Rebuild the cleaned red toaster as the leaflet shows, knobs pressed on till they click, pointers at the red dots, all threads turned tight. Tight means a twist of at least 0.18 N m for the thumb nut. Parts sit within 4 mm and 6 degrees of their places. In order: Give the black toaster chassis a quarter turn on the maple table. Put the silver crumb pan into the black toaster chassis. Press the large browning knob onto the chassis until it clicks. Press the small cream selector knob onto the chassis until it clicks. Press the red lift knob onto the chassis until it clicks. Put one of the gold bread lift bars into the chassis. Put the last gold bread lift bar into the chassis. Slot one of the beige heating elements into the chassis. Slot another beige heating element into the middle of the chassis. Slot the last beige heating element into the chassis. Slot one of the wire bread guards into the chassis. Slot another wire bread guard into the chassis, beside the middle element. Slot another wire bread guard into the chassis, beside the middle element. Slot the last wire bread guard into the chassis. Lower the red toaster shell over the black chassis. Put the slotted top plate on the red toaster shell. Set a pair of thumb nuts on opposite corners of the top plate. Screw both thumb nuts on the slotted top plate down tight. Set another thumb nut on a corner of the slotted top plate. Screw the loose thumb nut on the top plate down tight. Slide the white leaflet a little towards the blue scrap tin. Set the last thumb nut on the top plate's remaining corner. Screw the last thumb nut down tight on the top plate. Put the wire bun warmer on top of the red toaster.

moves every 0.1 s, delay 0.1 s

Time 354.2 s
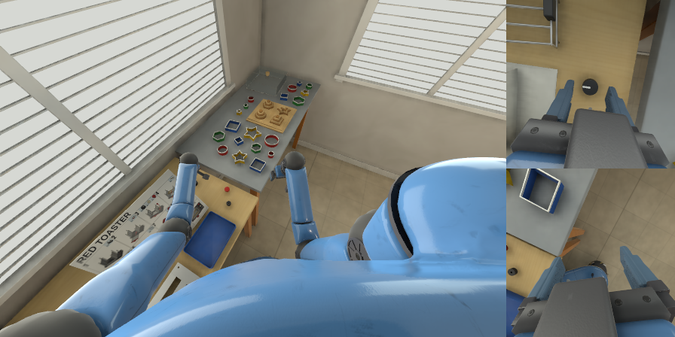C556 R533681360496596529599499514094e545653269 L411703372471594518552500585054e437637283

L502524501
L501522501
L500519500
L500512500
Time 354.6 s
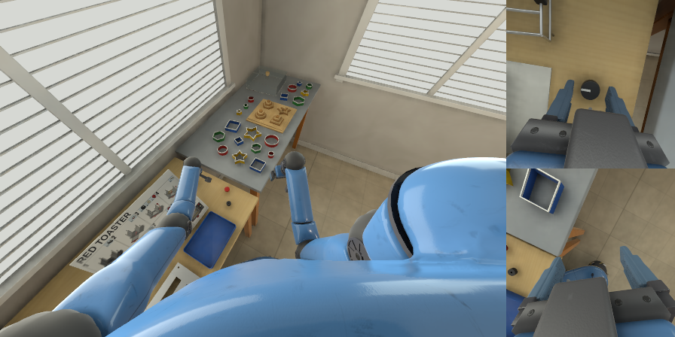C556 R533681360496596529599499514094e545653269 L411714372470594517551501586054e436634287

L500506499
hold
hold
L501500500500500500460
L500500500500500500460
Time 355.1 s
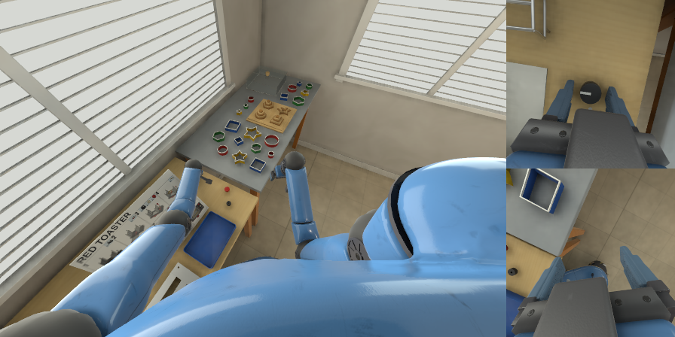C556 R533681360496596529599499514094e545653269 L412716372470594517551501586054e436633288

L500500500500500500460
hold
L500499500500500500460
L500499500500500500490
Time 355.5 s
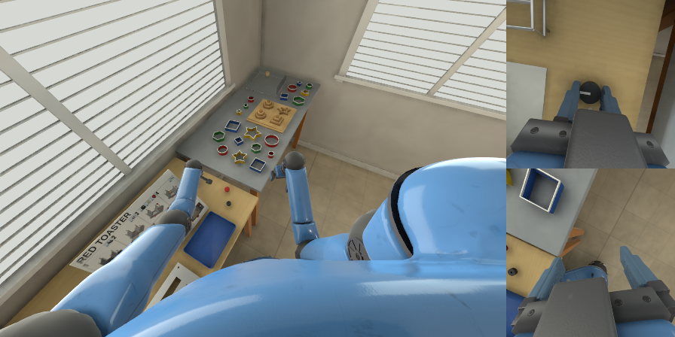C556 R533681360496596529599499514094e545653269 L412716372470594517551501586035e436633288

L500500500500500500490
L500500500500500500490
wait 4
L500488500
L499475500
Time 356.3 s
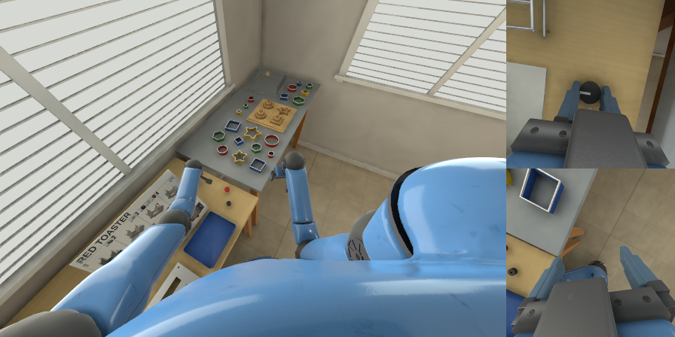C556 R533681360496596529599499514094e545653269 L412716372470594517551501586035e436634287

L496462501
L492452503500501500500
L485449505499505499500
L479451506497509499500
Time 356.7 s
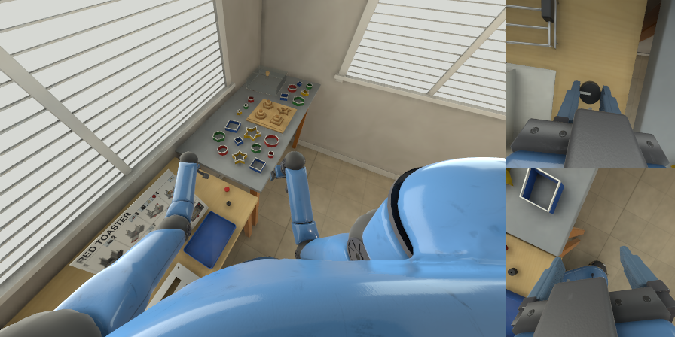C556 R533681360496596529599500514094e545653269 L408695374472594518554500584035e435636284

L474453508496513499500
L471456507495516498500
L469461505495518498500
L468466503496518499500
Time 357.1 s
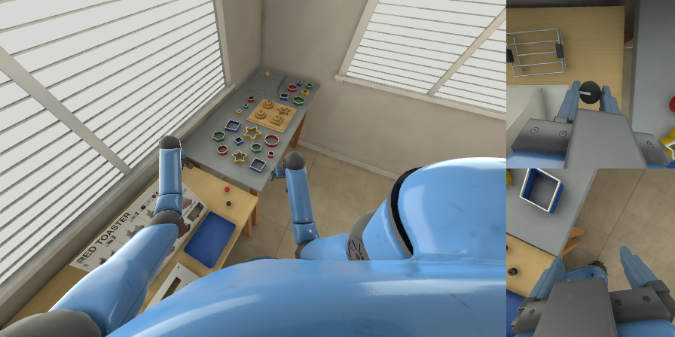C556 R533681360496596529599500514094e545653269 L396675377479596518573504569035e427630289

L468471500497518499500
L470476497497518498500
L471480494497518498500
L471484492497519498500
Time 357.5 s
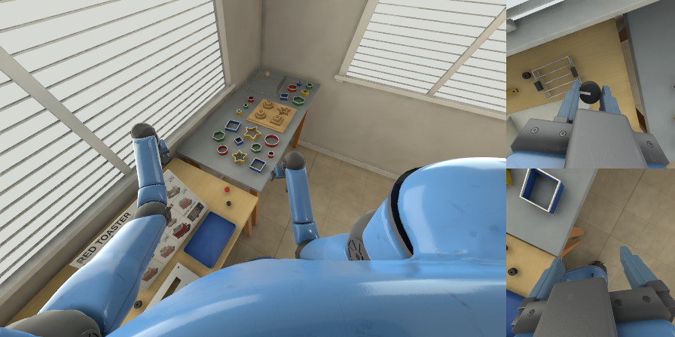C556 R533681360496596529599500514094e545653269 L382664376486597518589504546035e418625292

L472487488498519498500
L474490484498518498500
L475494481498518498500
L476497478498519498500
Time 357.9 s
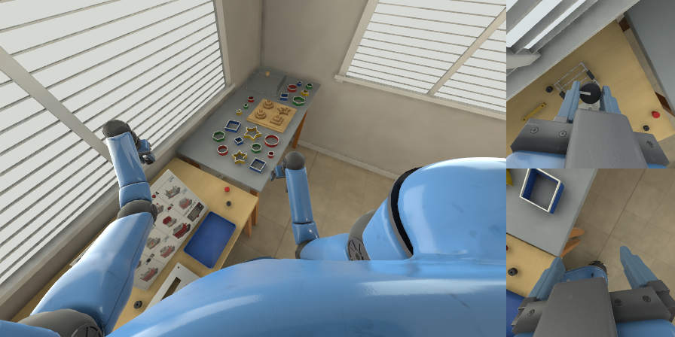C556 R533681360496596529599500514094e545653269 L371660371494598518598502522035e410623291

L478500473499519498500
L480503468499518498500
L481508463499518498500
L482512458500518498500
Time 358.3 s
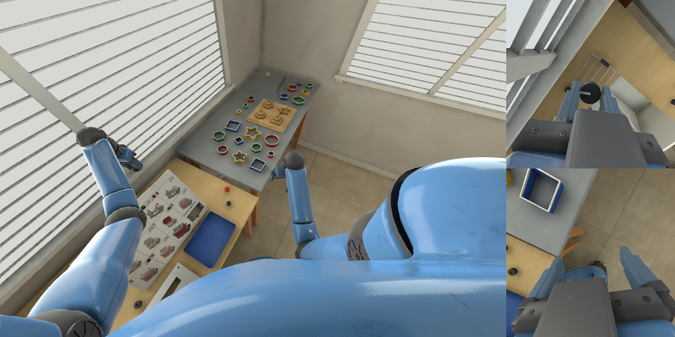C556 R533681360496596529599500514094e545653269 L361662356503599517599499489035e404626283

L484514454500515498500
L486517451499510498500
L488519450499505499500
L489520451
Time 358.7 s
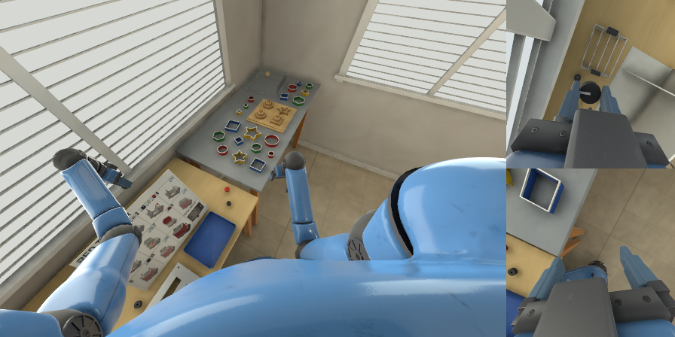C556 R533681360496596529599500514094e545653269 L355668337508598516596496473035e403635270

L489519455
L490517461
L492513471
L493509482499500499500
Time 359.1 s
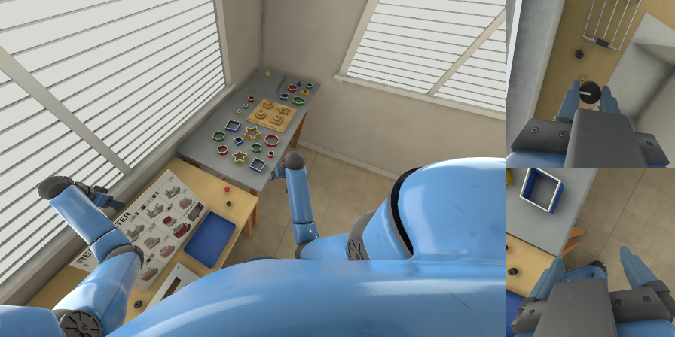C556 R533681360496596529599500514094e545653269 L350676318508598516596496473035e405641260

L496504491
hold
hold
hold
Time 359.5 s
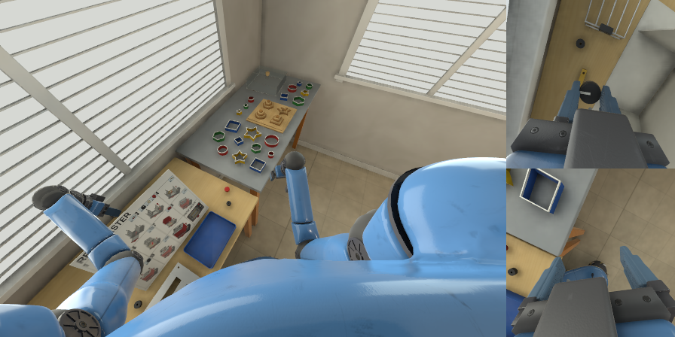C556 R533681360496596529599499514094e545653269 L349678315509598515596495473035e405641259

B499501501
B497506504
B493513509
B490520514
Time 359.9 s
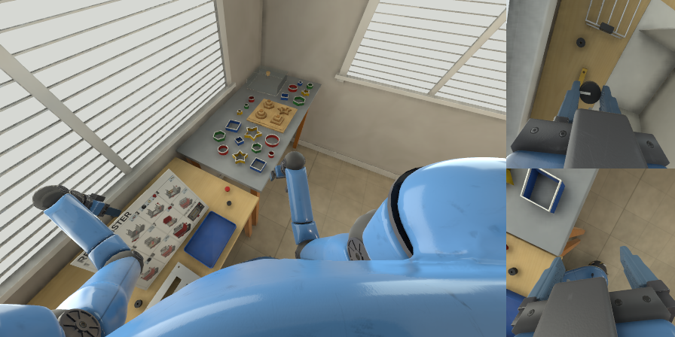C556 R533682360496596529599500514094e543653268 L348677314509599515596496473035e403641258

B486526518
L497501497501501500500 B483531522
L498500498 B481535525
B479538528
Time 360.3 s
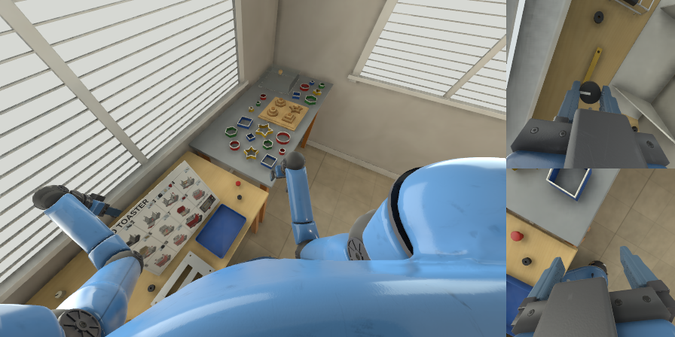C556 R534681360496596529599499514094e545653269 L349678315509598515596496472035e405641259

B478541529
B477542530
B477541530
B478540529
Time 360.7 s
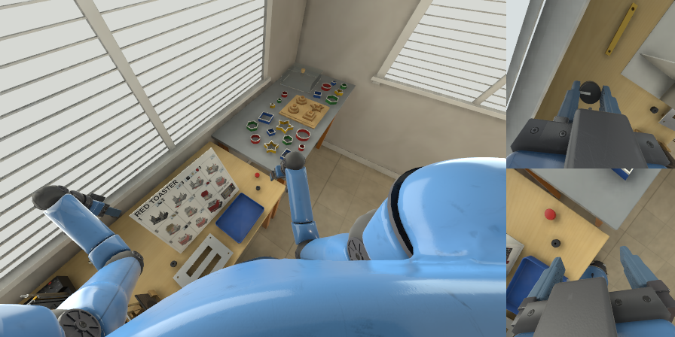C556 R533681360496596529599499514094e542653267 L349678315509598515596496472035e402641256

B480538527
B481535525
B483530522
B487525518
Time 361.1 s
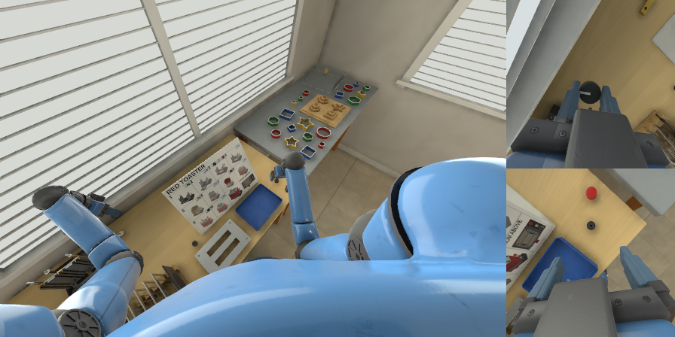C556 R534681360497596529599499514094e544653268 L349678315509598516596496472035e404641257

B490519514
B493513509
B497506504
hold
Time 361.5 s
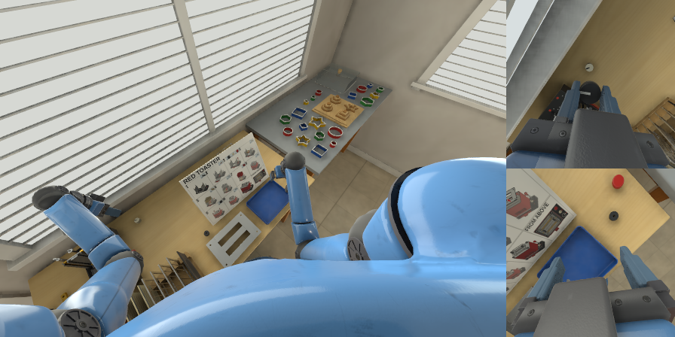C555 R534681361497596529599499514094e545653270 L349678315509598516596496472035e405641260

hold
L494496496501504500500
L485494489503508499500
L479494485504512498500
